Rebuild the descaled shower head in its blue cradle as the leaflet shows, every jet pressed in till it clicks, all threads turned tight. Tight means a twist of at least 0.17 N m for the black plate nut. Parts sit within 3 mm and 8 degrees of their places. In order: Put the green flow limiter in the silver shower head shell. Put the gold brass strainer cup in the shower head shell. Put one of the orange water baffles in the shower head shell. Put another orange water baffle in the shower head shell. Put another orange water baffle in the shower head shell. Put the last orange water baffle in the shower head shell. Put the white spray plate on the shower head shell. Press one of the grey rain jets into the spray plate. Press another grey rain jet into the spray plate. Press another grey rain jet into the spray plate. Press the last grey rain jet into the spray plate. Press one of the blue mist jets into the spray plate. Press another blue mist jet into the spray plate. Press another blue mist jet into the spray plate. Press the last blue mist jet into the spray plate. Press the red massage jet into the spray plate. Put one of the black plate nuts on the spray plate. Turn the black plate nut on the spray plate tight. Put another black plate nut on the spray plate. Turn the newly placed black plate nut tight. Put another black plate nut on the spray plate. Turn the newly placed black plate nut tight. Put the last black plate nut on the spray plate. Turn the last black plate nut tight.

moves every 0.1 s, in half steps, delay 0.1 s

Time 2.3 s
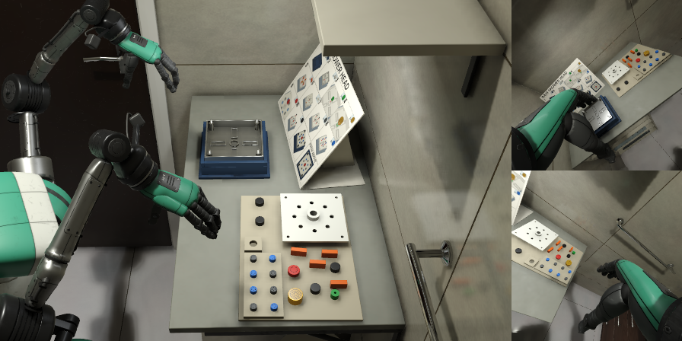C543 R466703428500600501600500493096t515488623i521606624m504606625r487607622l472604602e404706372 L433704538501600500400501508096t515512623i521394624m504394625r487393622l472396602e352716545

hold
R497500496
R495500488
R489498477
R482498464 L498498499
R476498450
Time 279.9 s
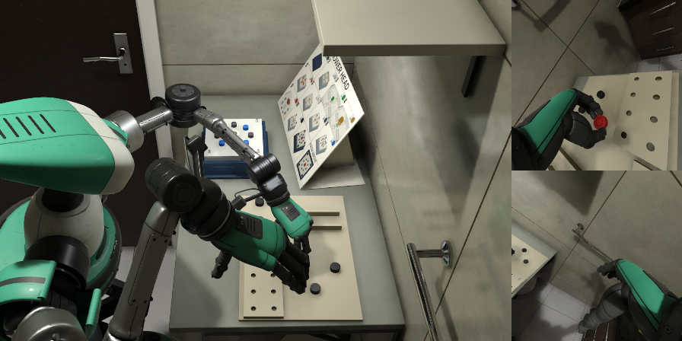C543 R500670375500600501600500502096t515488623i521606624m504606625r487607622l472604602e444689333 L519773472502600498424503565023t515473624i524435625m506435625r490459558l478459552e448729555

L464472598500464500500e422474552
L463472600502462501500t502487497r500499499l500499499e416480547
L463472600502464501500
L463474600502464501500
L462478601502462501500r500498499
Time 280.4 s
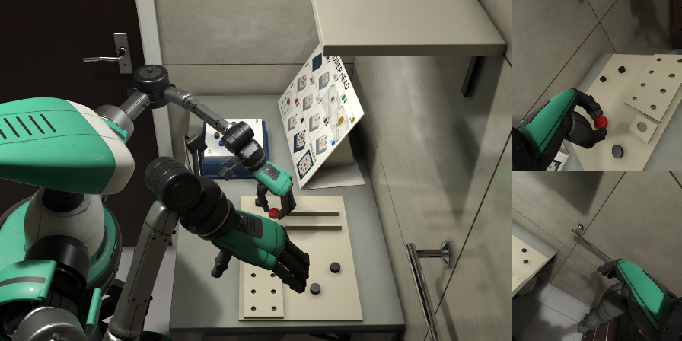C543 R500670375500600501600500502096t515488623i521606624m504606625r487607622l472604602e444689333 L510766498503600499407503537023t515473624i524435625m506435625r490458556l478458551e425723567

L463480602502462501500
L464480601500464500500
L464480601500464500500
L464480601502464501500
L464482601502464501500
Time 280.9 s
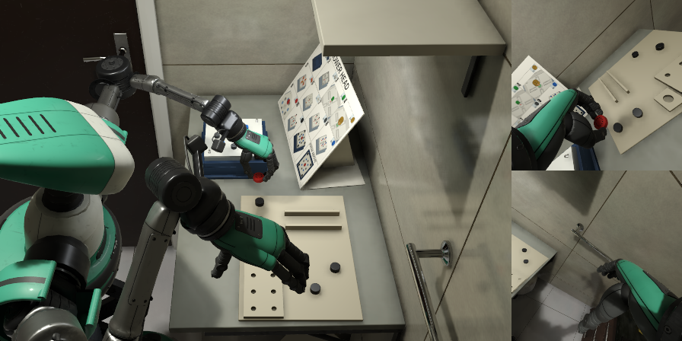C543 R500670375500600501600500502096t515488623i521606624m504606625r487607622l472604602e444689333 L500760526503600500400503503023t515473624i524435625m506435625r490457556l478458551e401719570

L463484600502464501500e430496493
L463484600502462501500e434502491
L464484601500462500500
L464488601500464500500
L465492597502466501500
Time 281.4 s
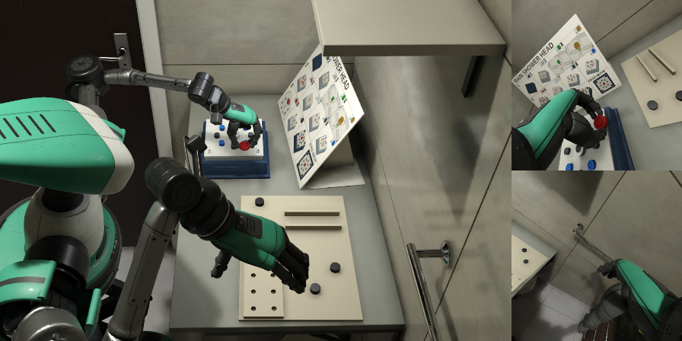C543 R500670375500600501600500502096t515488623i521606624m504606625r487607622l472604602e444689333 L490757553503600500405503469023t515473624i524435625m506435625r490457556l478458551e384718567

L469496583502468501500
L473500572502472501500
L479510556502480501500
L486518541500486500500
L493520520
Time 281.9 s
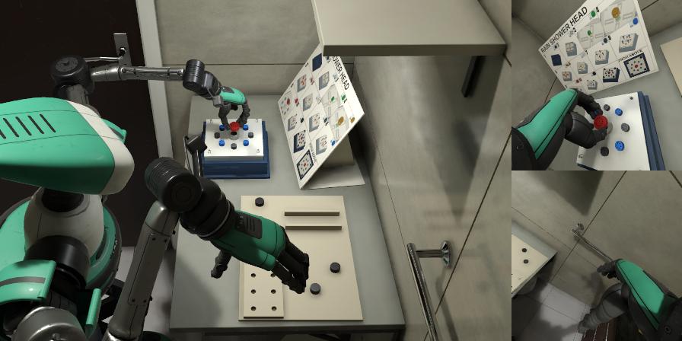C543 R500670375500600501600500501096t515488623i521606624m504606625r487607622l472604602e444689333 L484758570502600501414502449023t515473624i524435625m506435625r490457556l478458551e377717565

L498516506
L500510500
Le504508501
hold
hold
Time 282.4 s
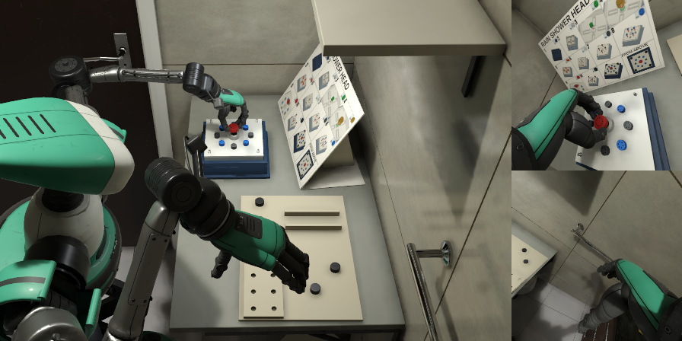C543 R500670375500600501600500502096t515488623i521606624m504606625r487607622l472604602e444689333 L484761571502600501414502448023t515473624i524435625m506435625r490457556l478458551e376718565

hold
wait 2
L498504499t501483495i499508497m500508497
L501508498i499509497
L501508498
L500508500
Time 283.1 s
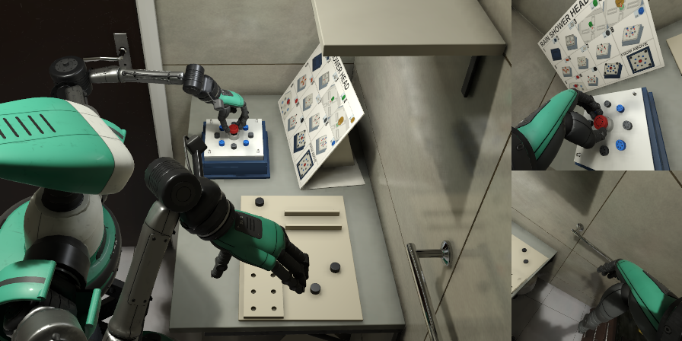C543 R500670375500600501600500501096t515488623i521606624m504606625r487607622l472604602e444689333 L484762571502600501414502448023t515473624i524436625m507435625r490457556l478458551e377717565

L500506500
L500504500
L498504499
hold
hold
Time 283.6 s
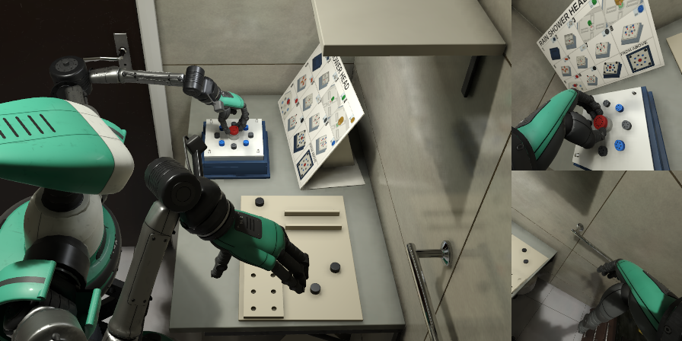C543 R500670375500600501600500501096t515488623i521606624m504606625r487607622l472604602e444689333 L484763571502600501414503448023t515473624i524436625m507435625r490457556l478458551e376717565

L497504500t503479494i498510497m499510496
L497508500t504468487i497516494m499516493r499500501
L497514500t505465485i497518493m499517492
L496518502t505465485i497519493m499518492
L495524503
L496530505r500500499
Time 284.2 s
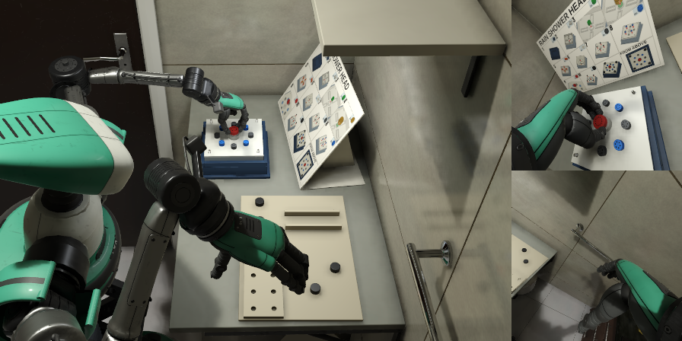C543 R500670375500600501600500501096t515488623i521606624m504606625r487607622l472604602e444689333 L484764571503600502414504449021t515471624i524436625m505436625r489457556l478458551e376717564

L496532505500498503500
L496530505
hold
L496526505
L496520505
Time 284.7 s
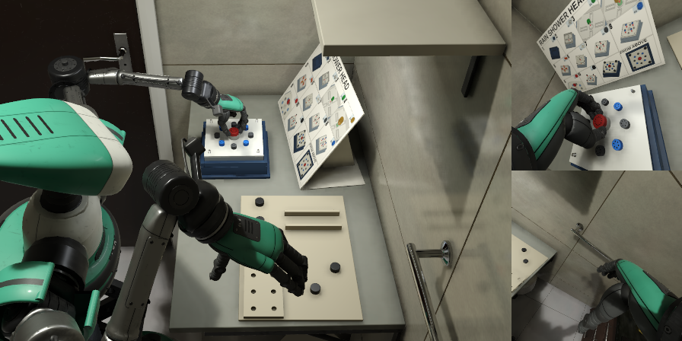C543 R500670374500600501600500501096t515488623i521606624m504606625r487607622l472604602e444689333 L484765571504600502415505448021t516471623i524435625m505436624r490457556l478458551e376717564

L497514503
L497512503
hold
hold
L497508503
L499504502
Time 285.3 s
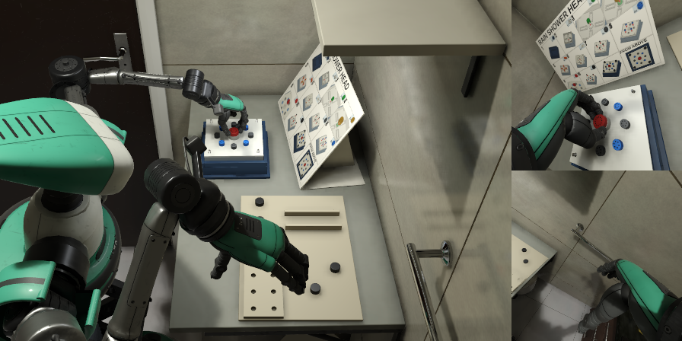C543 R500670375500600501600500501096t515488623i521606624m504606625r487607622l472604602e444689333 L484765571503600502415504448021t516471624i524435625m505436624r490457556l478458551e376717565

L500502500
L498500499
L499500502
hold
Lt503468487i497517494m501516493
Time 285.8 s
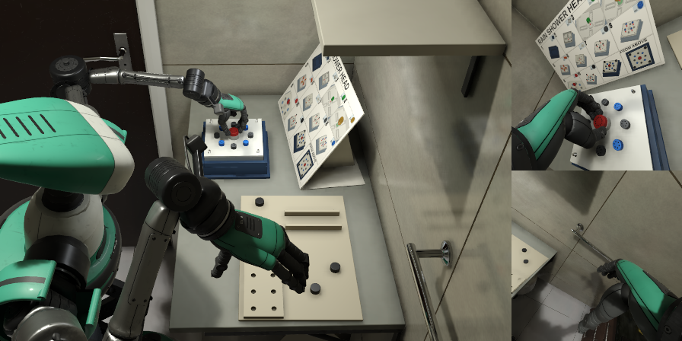C543 R500670375500600501600500502096t515488623i521606624m504606625r487607622l472604602e444689333 L484765571502600502415503448021t516471624i524436625m505436625r490457556l478458551e376717565

L499500502t502475491i498513496m501512495
hold
Lm500513495
L500500500
hold
Lt501481494i498510497m499510496
L500500500500502500500t500493498i499503499m500504499
Lt500501500i500499500m500499500
Lt500501500i500499500
L498498499t500501500i500498500m500498500
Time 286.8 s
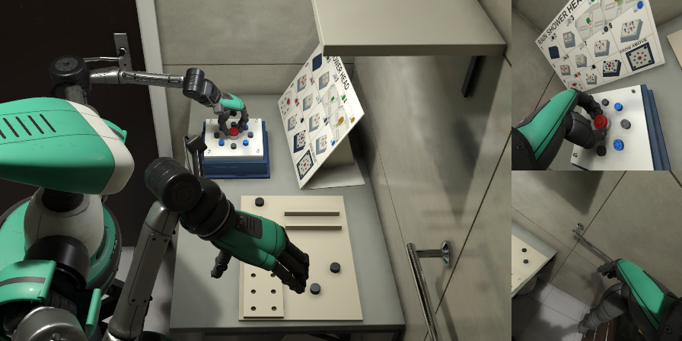C543 R500670375500600501600500502096t515488623i521606624m504606625r487607622l472604602e444689333 L484765571502600502414503448026t516474624i524434625m506434625r490457556l478458551e376717565

Lt500502500i500498500m500498500
L500494500t500505500i500495500m500495500r500501501l500501501
L500486500t499504500i500495500m500494500r500501502l500500503
L500480500i500497500m500496500r500502506l500501503
L500482500m500499500r500501504l501502506
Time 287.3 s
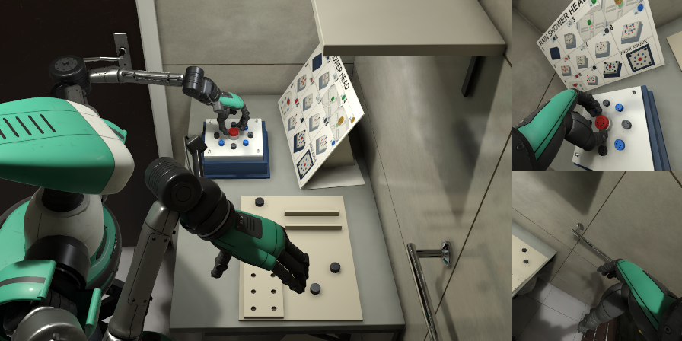C543 R500670375500600501600500501096t515488623i521606624m504606625r487607622l472604602e444689333 L483762571502600502414503448036t516478624i524428625m506428625r490458559l478459553e376717564

L501488498r500501507l501501503
Li499500500l500500503
L500498500500498500500r500501503l500500502
Lr500500502
hold
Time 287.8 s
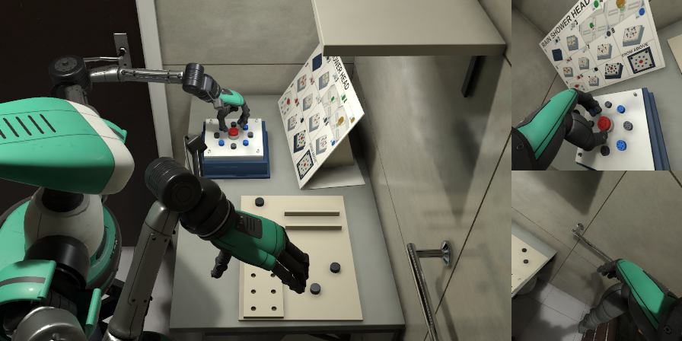C543 R500670375500600501600500501096t515488623i521606624m504606625r487607622l472604602e444689333 L484760571502600502415503448036t515479624i523428625m506428625r490460566l478460558e376717565

L500498500t500501500i500499500m500499500l501500501
L500488497
L500478494500502500500l501501501
L501466480500506500500
L503460463500508500500e507508504
L505460439500512500500e513510506
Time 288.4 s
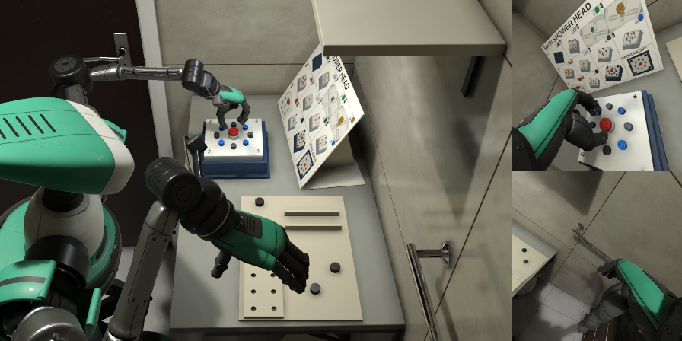C543 R500670375500600501600500501096t515488623i521606624m504606625r487607622l472604602e444689333 L484755568502600502413503450038t515479624i523427625m506427625r490460566l479461560e377717565

L508462420500516500500
L508464404500520500500
L507466396500522500500
L507468393499522502500
L508470394497522500500
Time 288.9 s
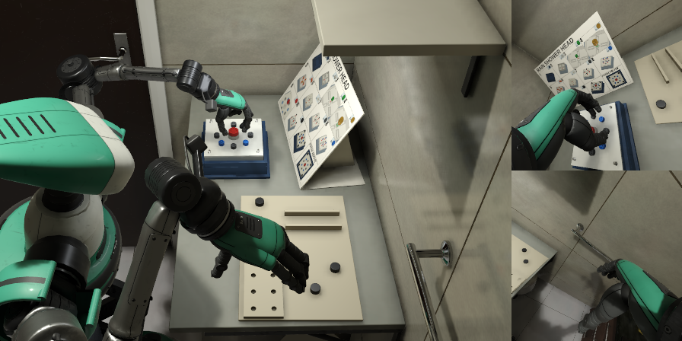C543 R500670375500600501600500501096t515488623i521606624m504606625r487607622l472604602e444689333 L485745544503600502406503465038t515479624i523427625m506427625r490460566l479461560e386718568

L508474394497524500500
L508476391500524500500
L507478393500522500500
L507480399499520502500
L507486409497520500500
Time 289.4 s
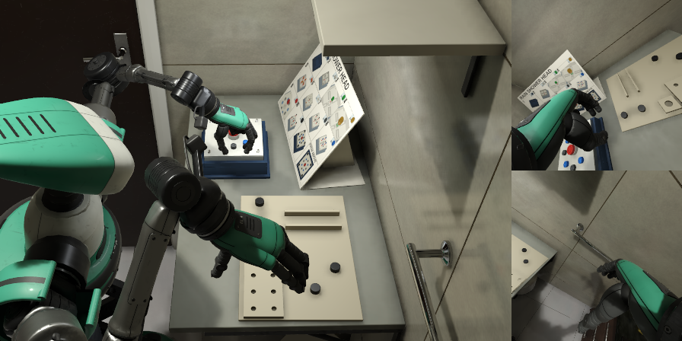C543 R500670375500600501600500501096t515488623i521606624m504606625r487607622l472604602e444689333 L487739516503600501401503485038t515479624i523427625m506427625r490460566l479461560e407718570

L508492420498518499500
L503500437500514500500
L503506453500510500500e543496492
L502512473
L501514490
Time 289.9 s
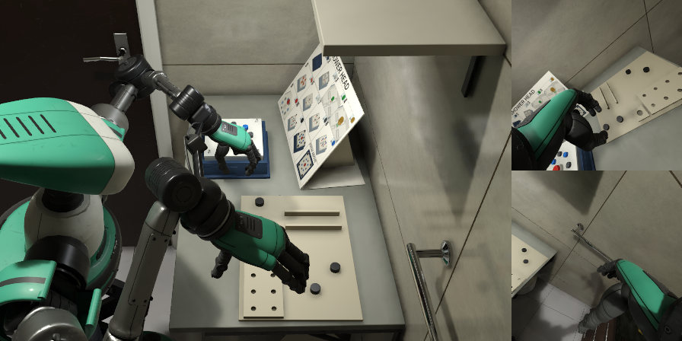C543 R500670375500600501600500502096t515488623i521606624m504606625r487607622l472604602e444688333 L489738499503600501400503498038t515479624i523427625m506427625r490460566l479461560e421718568

hold
L499504502
hold
hold
hold
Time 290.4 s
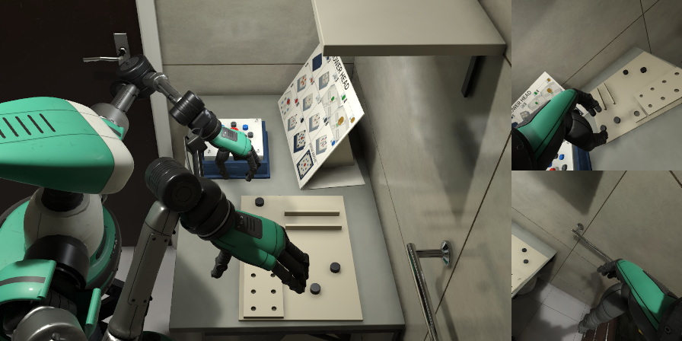C543 R500670375500600501600500501096t515488623i521606624m504606625r487607622l472604602e444688333 L488740498503600501400503498038t515479624i523427625m506427625r490460566l479461560e421718568

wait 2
R497492500 L500492500
R494478500e494480500 L497478500e501492498
R494460500500500497500e490462502 L497460500e500480497
R494448500e492452504 L497450500498500499500e501472496
R496450499500500500500e498454509 L497450500e508476494
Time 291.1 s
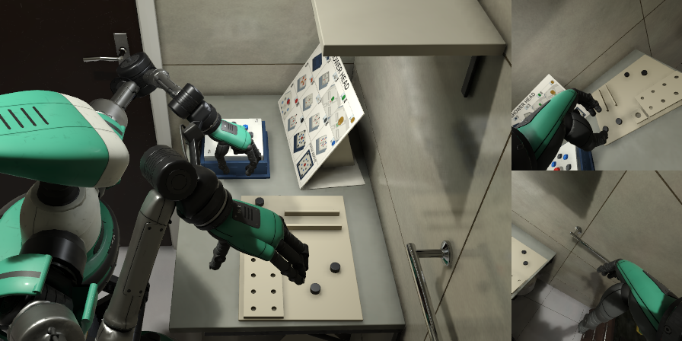C543 R499662375501600501600499501096t515488623i521606624m504606625r487607622l472604602e443682334 L488733498504600500400504498038t515479624i523427625m506427625r490460566l479461560e421715567

R501454498e499458510 L500454500e509482492
R507466501e502466507 L503464500e511486491
R507478501e498472499 L504478501502500501500e504488493
R506494500499500502500e498486496 L503494500e502498494
hold
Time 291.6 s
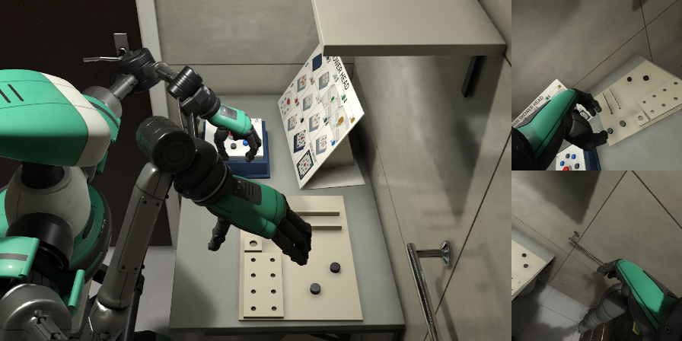C543 R500654375501600500600499502096t515488623i521606624m504606625r487607622l472604602e442673335 L489724498503600500400503498038t515479624i523427625m506427625r490460566l479461560e423711566

hold
L500498500500500500500
hold
B498500497
B488502486
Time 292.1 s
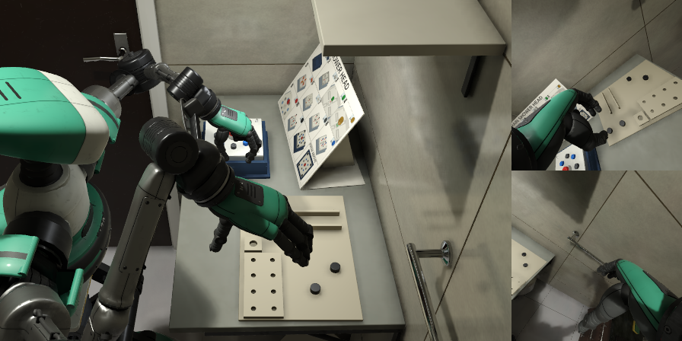C543 R500655375500600500600500501096t515488623i521606624m504606625r487607622l472604602e442673335 L489725498503600500400503499038t515479624i523427625m506427625r490460566l479461560e423712565

B474506468
R487494500501500498500 B461510452
B456511445
L488494503 B458510448
B467508460
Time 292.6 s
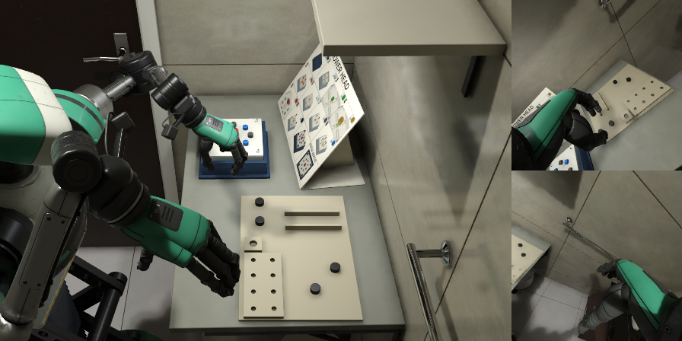C543 R467654363501600501599499485096t515488623i521606624m504606625r487607622l472604602e406673333 L476724486504600500401504515038t515479624i523427625m506427625r490460566l479461560e424712563

B483504479
hold
hold
hold
hold
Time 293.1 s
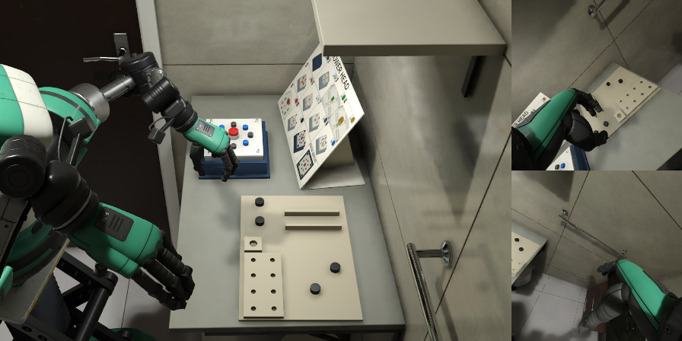C543 R464655360500600501598500482096t515488623i521606624m504606625r487607622l472604602e398673333 L477726483502600500402502518038t515479624i523427625m506427625r490460566l479461560e425712563

hold
hold
hold
hold
hold
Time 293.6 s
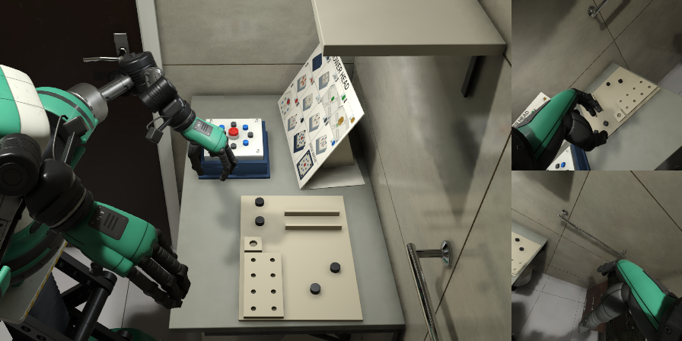C543 R462655361500600500598500482096t515488623i521606624m504606625r487607622l472604602e397673333 L475725484503600500402503518038t515479624i523427625m506427625r490460566l479461560e424712563

L503496502i500501500m500501500
L509494509500498500500t500498500
L519512515500496500500t500493499i500503499m500503499r500500498l500500499
L531534519500494500500t500499500i500501500m500501500r500500499l500499500
L541554525500492500500t500495500i500503500m500503500r500500499l500500499
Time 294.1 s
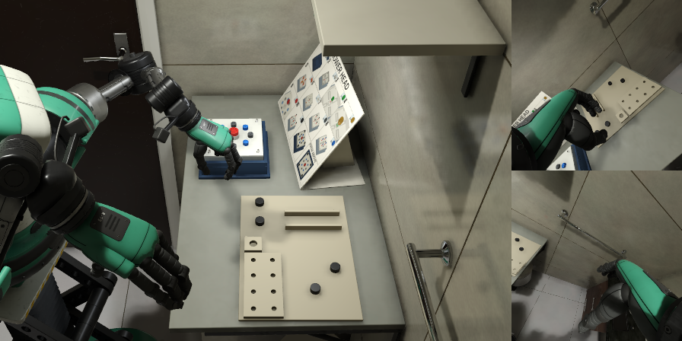C543 R462654361500600501598500482096t515488623i521606624m504606625r487607622l472604602e397673333 L479728486503600500401503516031t515475624i523429625m506429625r490460565l479461559e423712564

L545568530500490500500t500502501i500500501m500500501r500500501l500500501
L548578533500490500500m500499500
L550584534500490500500
L550588534499490497500
L549590532499490497500
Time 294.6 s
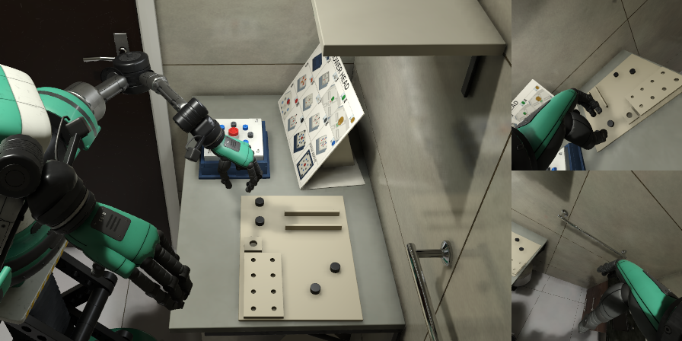C543 R462654361500600501598500482096t515488623i521606624m504606625r487607622l472604602e397673333 L492749495502600500400502507033t515477624i523429626m506428625r490460566l478461560e418714566

L545590530500492500500
L540588527500492500500
L530580521501492498500
L522570514
L514558508
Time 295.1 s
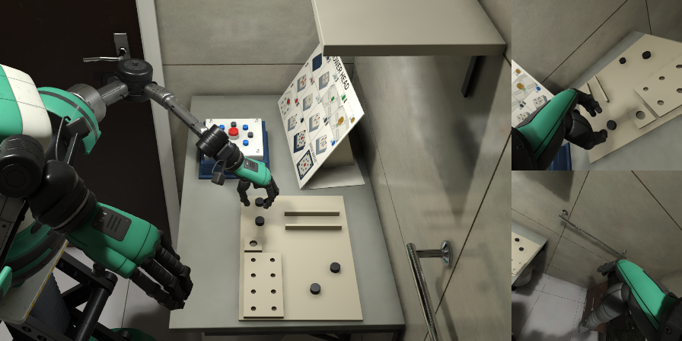C543 R462654361500600501598500482096t515488623i521606624m504606625r487607622l472604602e397673333 L502771501502600500400502500034t515477625i523429626m506428625r490460566l478461560e418720565

L507548504498498499500
L502534501
L500520500
L498508499
hold
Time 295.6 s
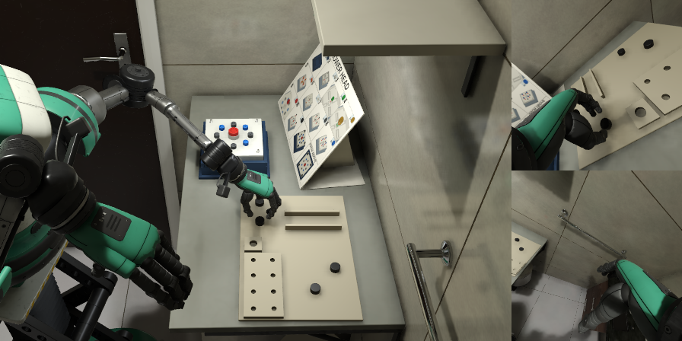C543 R462654361500600501598500482096t515488623i521606624m504606625r487607622l472604602e397673333 L503779502502600500400502499034t515477625i523429626m506428625r490460566l478461560e418722564

hold
L500500500
hold
hold
L500498500
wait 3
L500504500
L501510498503500499500
L499518497
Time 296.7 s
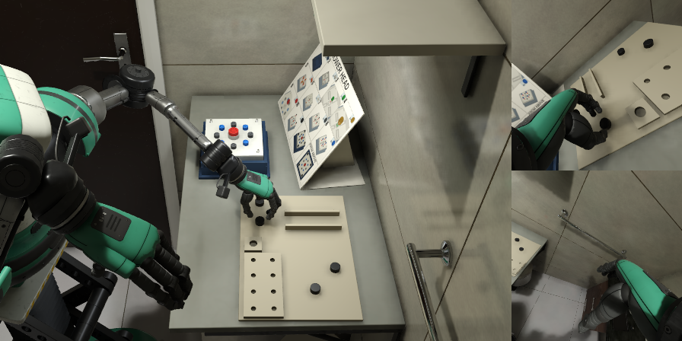C543 R462654361500600501598500482096t515488623i521606624m504606625r487607622l472604602e397673333 L503780502503600500400503499034t515477625i523429626m506428625r490460566l478461560e419723564

L498522499
L500520500
L500514500
L499508502
L499504502
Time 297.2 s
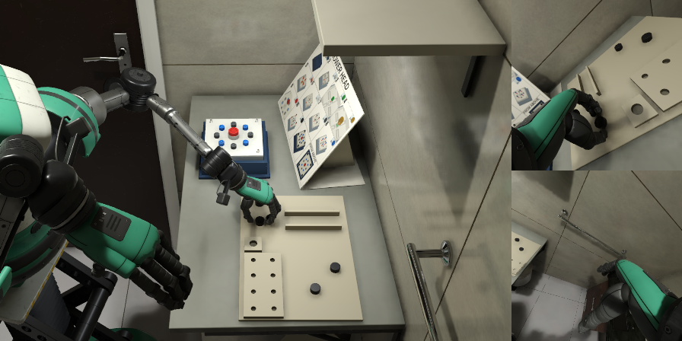C543 R462654361500600501598500482096t515488623i521606624m504606625r487607622l472604602e397673333 L503784502503600501400503499034t515477625i523429626m506428625r490460566l478461560e419725563

L500502500
hold
hold
hold
L498498499500502500500t500495500i500506500m500505500
hold
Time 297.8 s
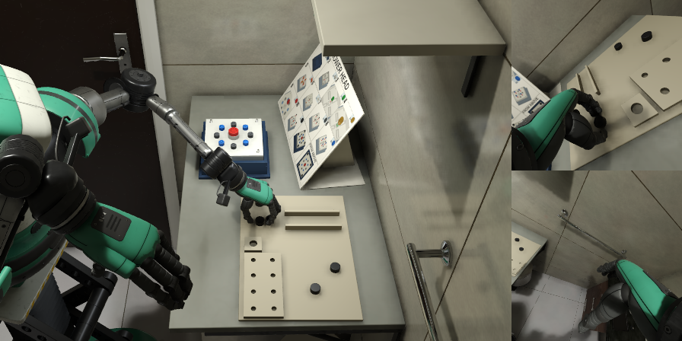C543 R462654361500600501598500482096t515488623i521606624m504606625r487607622l472604602e397673333 L503784502503600501400503500032t515476625i523430626m506429625r490460566l478461560e419725563

L500500500t500495500i500507500m500505500
L500500500500498500500t500495500i500507500m500505500
Lt500496500i500507500m500505500
L500500500500502500500t499500500i500503499m500505500
L500500500500500500500t500497499i500503499m500501500
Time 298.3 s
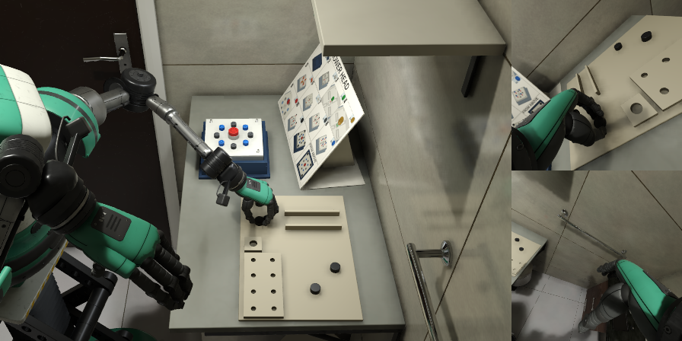C543 R462654361500600501598500482096t515488623i521606624m504606625r487607622l472604602e397673333 L503784501503600501400503500019t515472625i524439626m506437626r490460566l478461560e419725563

Lt501490497i499505498m500502498r500500498l501500498
Lt501484496i499507498m500504498r500500497
L499498502500502500500t501484495i499508497m500506497l501500497
Lt501486496r500500497
L500496500i498508497m500507497r500500497l501500497
